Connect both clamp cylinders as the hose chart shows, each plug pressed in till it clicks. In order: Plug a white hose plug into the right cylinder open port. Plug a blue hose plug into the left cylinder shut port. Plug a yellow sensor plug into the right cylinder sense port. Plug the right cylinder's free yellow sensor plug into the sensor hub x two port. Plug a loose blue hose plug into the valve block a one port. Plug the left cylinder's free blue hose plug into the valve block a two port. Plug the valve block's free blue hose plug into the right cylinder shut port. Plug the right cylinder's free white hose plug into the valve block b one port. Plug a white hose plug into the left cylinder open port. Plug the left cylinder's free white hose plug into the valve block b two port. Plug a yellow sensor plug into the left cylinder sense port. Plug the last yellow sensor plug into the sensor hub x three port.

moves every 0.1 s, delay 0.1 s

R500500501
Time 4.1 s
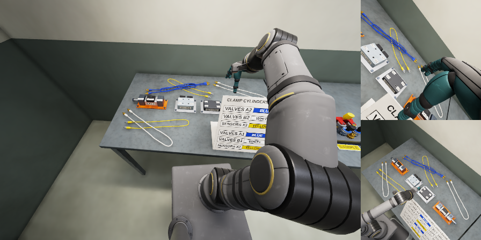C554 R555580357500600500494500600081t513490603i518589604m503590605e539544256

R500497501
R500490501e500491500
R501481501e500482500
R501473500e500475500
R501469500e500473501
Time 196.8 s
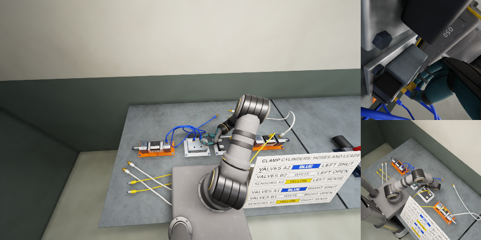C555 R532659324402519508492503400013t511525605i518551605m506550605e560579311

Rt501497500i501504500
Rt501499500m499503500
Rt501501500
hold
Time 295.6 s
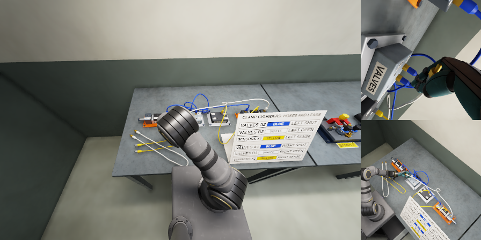C554 R517649371592525530469500595000t513543601i520543605m505541603e499568295

Rt503516490i496488494m500492495
Rt503519489i496487494m499491495
hold
Rt503513492
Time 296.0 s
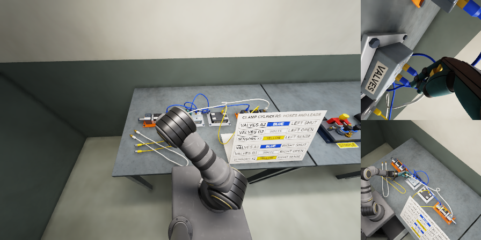C554 R517650371592523530469500595000t513548599i520539603m504537600e498568295

Rm500498499
Rt502506497i499492497m500501502
Rt502499501i500496499m501505504
hold
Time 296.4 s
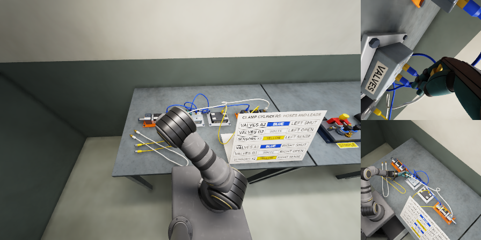C554 R517650371592523530469500595000t512549599i518539604m504534599e498568295

Rt501501500m500503502
hold
R503500500500499500500i497494497
R508502500500498500500
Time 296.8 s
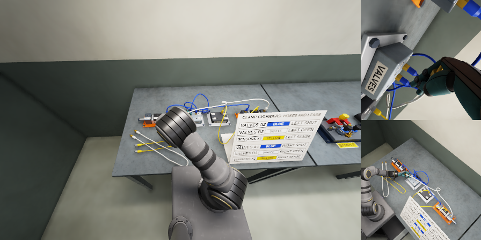C554 R517650371592523530469500595000t513547600i521541605m504535600e498568295

R514504500500495500500
R521507500500493501500t501505498i498493497m500501501
R526509500500491501500t502507496i497492496m500500501
R528510500500490501500t502510494i497490496m500499500
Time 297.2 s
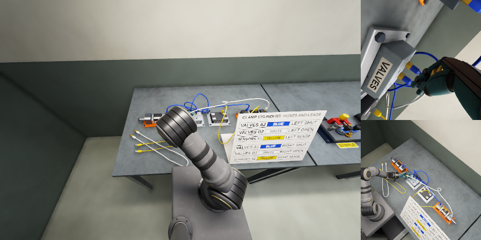C554 R520651372591523534465500594000t513547600i520540604m504535600e499568295

R529510502500489501500t503512492i496489495m500498499
R528511505500489500500t503515491i496488494m500497498
R526511507499489500500t502509495i495493496m500498499
R521510508499490500500t501501500i497497499m500502502
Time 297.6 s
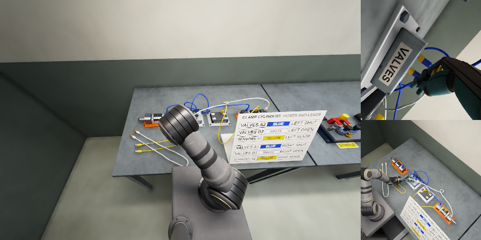C554 R529654373586524545454499589000t513549599i520537604m504535600e500568297

R515508507499492501500
hold
R505502502500498500500i499494497
hold
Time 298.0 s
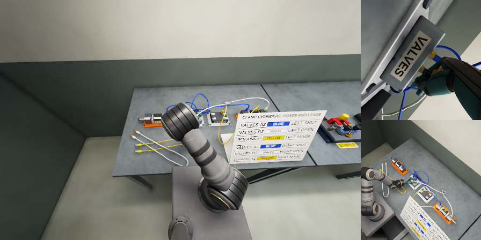C554 R534657375582524552446500584000t512548600i519540605m504534600e501570301

hold
hold
hold
hold
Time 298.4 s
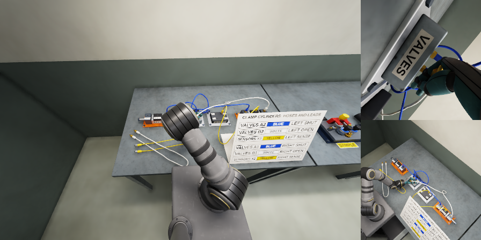C554 R534657375581524553445500584000t512548600i519538604m504534600e501570301

Rt502500500i499497499m500504502
Rt501491503i500504501m501510504
Rt501481505i502511502m500517505
Rt500477505i501514501m501519505
Rt500477505i501514501m501522506
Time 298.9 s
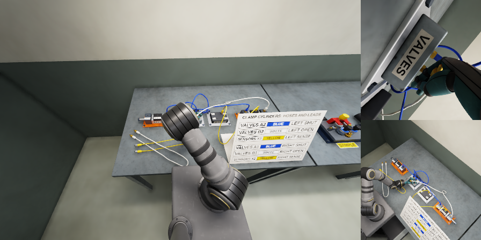C554 R534657375581524553446500584000t513548599i519541604m504536600e501570301

Ri501512502m502524508
Rm502527509
Rm503530510
Rm503533510
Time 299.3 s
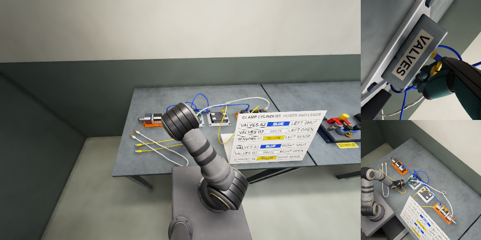C554 R534657375581524553446500584000t514547597i520544603m504539597e501570301

Rm503534510
R500500501i500508502m503530506
hold
hold
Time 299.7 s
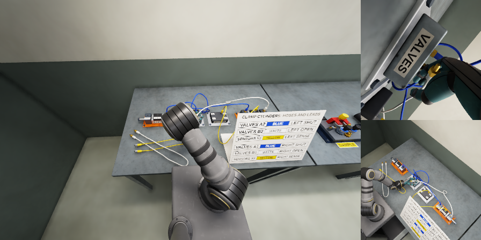C554 R535657375581524553446500584014t513529603i521553605m506558606e501570302

Rm501515501
Rm500513501
Rm500511501
Rm500510500
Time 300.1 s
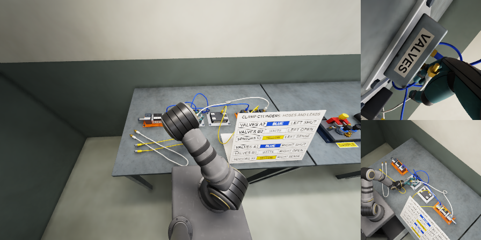C554 R535657375581524553445500584020t513525604i520554606m506561607e501570302

Rm500509500
Rm500508500
Rm500508501
Rm500507501
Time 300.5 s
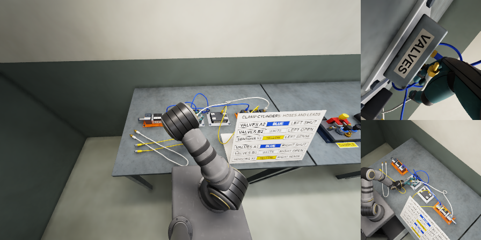C554 R535657375581524553445500584019t513525604i520554606m506559606e501570302

hold
Rm500507501
Rm500507501
Rm501506501
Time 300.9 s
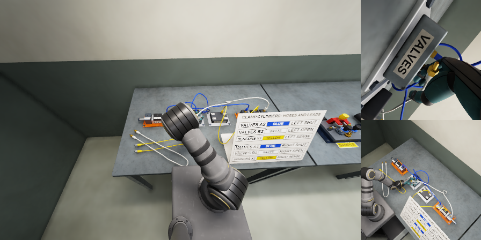C554 R535657375581524553445500584018t513525604i520554606m505557606e501570302

R499500502
R500500500m501506501
R499500497m500506501
R496501496m500505501
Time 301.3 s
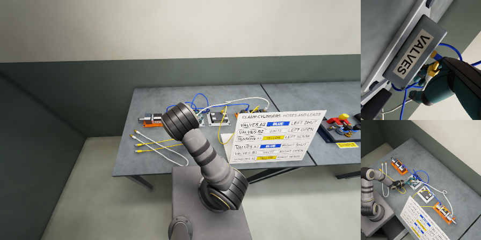C554 R535657375581524553445500584018t513524604i520554606m506556606e501570301

R493500496m500503500
R491500496
R490499496m500500499
R491499496m500499500
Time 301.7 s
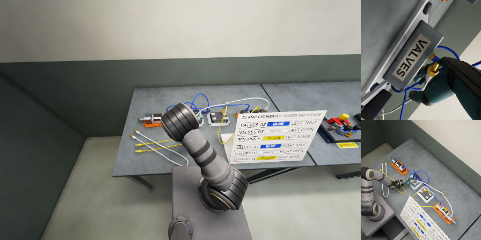C554 R533657373581524553445500584019t513524604i520554606m506559606e500570300

R492499496m500498500
R493500497m500497500
Rm500497500
Rm500497499
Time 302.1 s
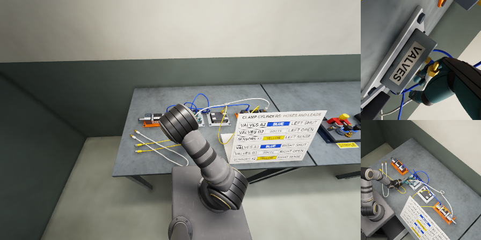C554 R530657371581524553446500584019t513525604i520554606m506558606e500569299

Rm500497499
hold
hold
Rm499499500
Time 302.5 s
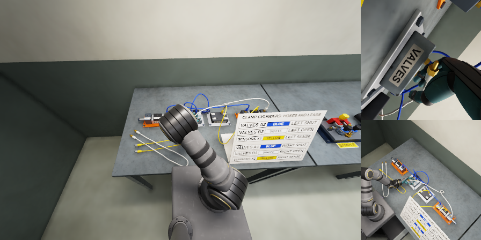C554 R529657371581524553445500584017t513525604i520554606m506554605e500569298

hold
R501499500
hold
hold
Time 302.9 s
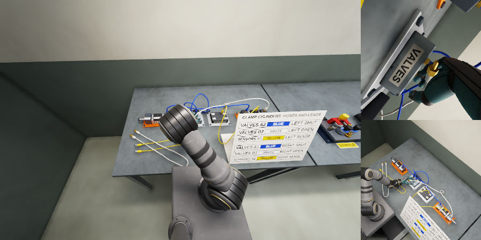C554 R529657371581524553446500584016t513525604i520554606m505553605e500569299

Rm500501500
hold
Rm501501500
hold
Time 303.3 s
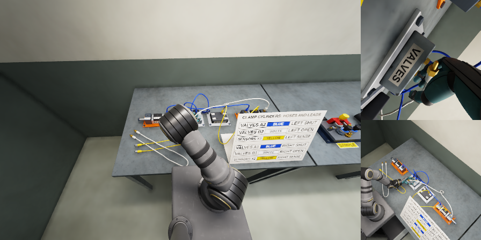C554 R529657371581524553446500584017t513525604i520554606m505554605e500569298

R502500500
R507500501500501500500
R512500502500502501500
R518499504499505502500
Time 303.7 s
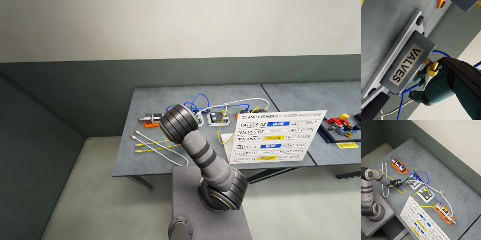C554 R529657371581524553446500584017t513525604i520554606m506554605e500569299

R521499505497507505500
R521498507494509510500
R520497507491511517500
R516496506489512524500m499500500
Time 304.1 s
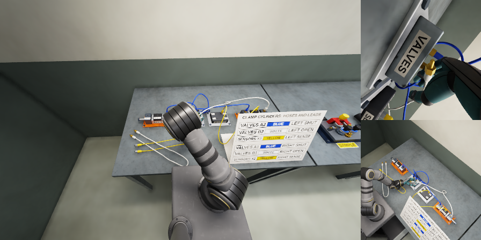C554 R536657372584529546452500587017t513525604i520554606m506554605e503567300

R511496505487512529500
R506497504487511533500e534474487
R503497503487510534500
R501497502488508533500
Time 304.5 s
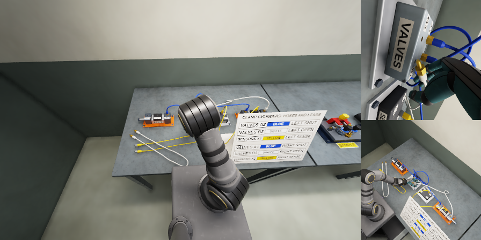C554 R540657374576558530464500593017t513525604i520554606m505554605e514559298

R499497502490507531500
R499498502492505526500m501500500
R499499501494504520500
hold
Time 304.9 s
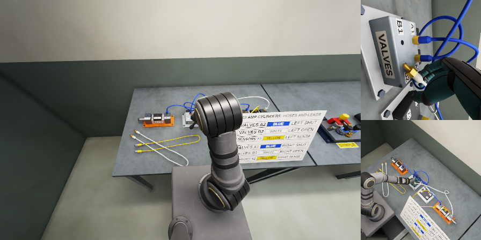C554 R539657374553584515472500596017t513525604i520554606m505554605e523554295

R500499500498501506500
hold
hold
hold
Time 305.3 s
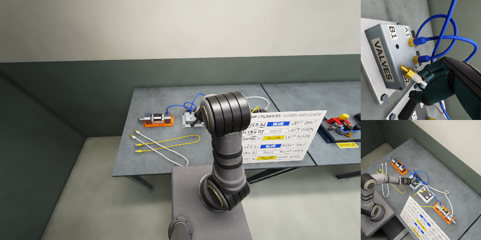C554 R538657373544589512474500597017t513525604i520554606m506554605e526553294

R501500501500501501500
R502500501500503503500
R503500502499506507500
R504499503496508512500
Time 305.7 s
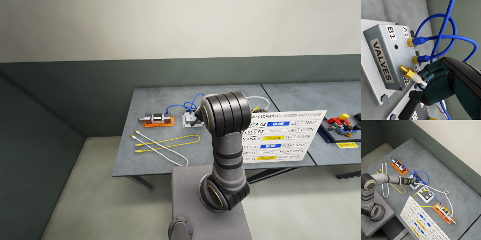C554 R538657374543590511475500597017t513525604i520554606m506554605e526553294

R504499504493508517500
R503499505490506520500
R502500505489503522500
R502500505489500523500e519503512
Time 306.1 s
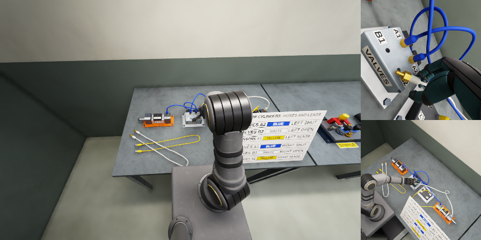C554 R538658374526597500483504598017t513525604i520554606m506554605e527553295

R501500504491496524500
R500501504495492523500
R499500505500489521500
R498500505505489514500
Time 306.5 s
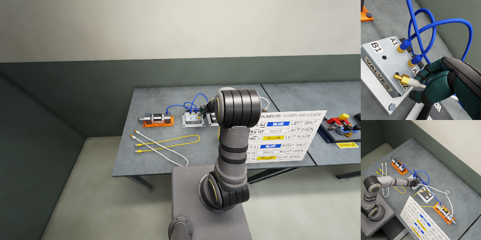C554 R538658375501600491477509597017t513525604i520554605m506554605e534554299

R497500505507492506500
R498500503506495501500
hold
hold
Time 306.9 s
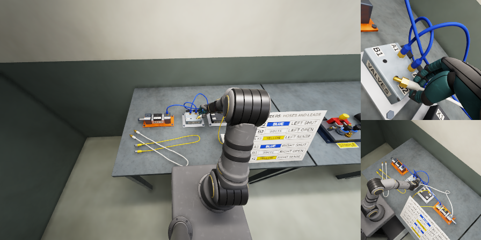C554 R536658377494600497468501595017t513525604i520554606m506554605e540555301

hold
hold
hold
R502499499t500498500i500502500m500501500
R504499497
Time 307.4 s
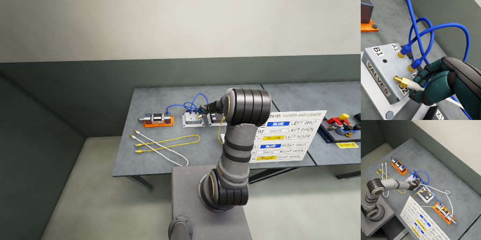C554 R537658377494600498467500595017t513525604i520554606m506554605e540555301

R504499494500499501500t500499500
R504499492499498502500
R502499492499496503500
R500499493499495503500
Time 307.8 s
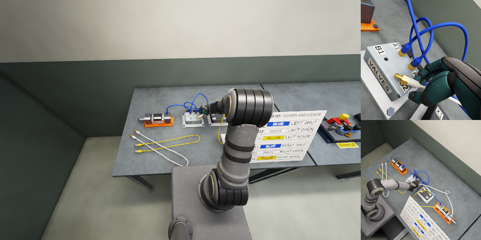C554 R537658375493600498467500594020t513523604i520556606m506555605e541555300

R498499495498494504500
R497499497498494504500
R496499500498495504500
R496500501498496504500
